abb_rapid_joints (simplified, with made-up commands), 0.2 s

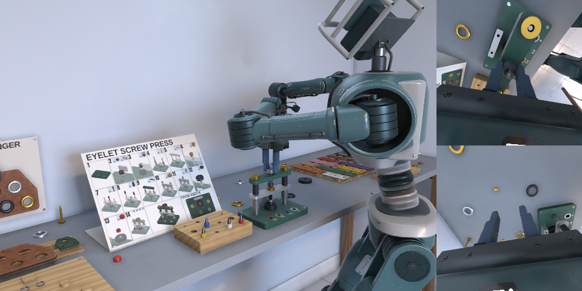R joints 115 79 -113 124 -86 89 -13, 351 -340 194, -1 -1 -100, -83 55 0, 37. L joints 83 1 -86 99 -97 95 164, 341 -86 165, 1 -1 -100, -92 39 -1, 25. Torso joints 430. Base. Camera 134 1192 540, 28 -93 -22, -96 -29 -3
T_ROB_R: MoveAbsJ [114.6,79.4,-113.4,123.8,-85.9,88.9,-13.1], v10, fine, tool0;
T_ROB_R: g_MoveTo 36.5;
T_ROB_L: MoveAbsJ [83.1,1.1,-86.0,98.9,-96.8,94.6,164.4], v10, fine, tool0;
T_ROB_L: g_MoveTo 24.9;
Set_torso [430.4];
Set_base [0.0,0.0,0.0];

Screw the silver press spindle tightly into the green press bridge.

T_ROB_L: MoveAbsJ [83.3,1.1,-86.2,98.9,-96.6,94.3,157.6], v10, fine, tool0;
T_ROB_L: g_MoveTo 0.0;
Set_base [-0.1,-0.1,0.0];
